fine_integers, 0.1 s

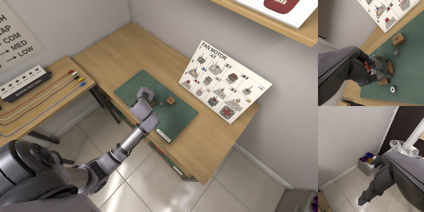R 403 -363 247, 31 13 -94, 38 -92 0, 96, tips 15 -12 123, 26 105 124, 5 106 125, -16 106 122, -40 102 103. L 450 374 105, 0 36 -93, -93 -34 -13, 8, tips 15 -30 124, 22 -63 125, 5 -43 74, -11 -40 66, -27 -37 59. Base. Head 43 63. Camera 206 42 834, 33 31 -89, 68 -73 0
40345,-36349,24724,-29714,-5932,-5188,9600,1502,-1198,12309,2592,10542,12444,500,10618,12530,-1610,10618,12174,-3972,10202,10319,44982,37391,10532,-23282,15932,3001,803,1501,-3022,12386,2190,-6323,12535,500,-4326,7375,-1126,-3958,6576,-2696,-3722,5942,0,0,0,7542,11012

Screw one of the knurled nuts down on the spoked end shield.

40259,-36207,24650,-29686,-5929,-5171,9600,1500,-1193,12310,2592,10539,12445,500,10616,12531,-1610,10615,12175,-3972,10200,10320,44827,37577,10541,-23298,15689,3216,366,1464,-3334,12386,2141,-5983,12535,500,-4320,7433,-1140,-3964,6583,-2726,-3726,5908,0,6,1,7540,11012
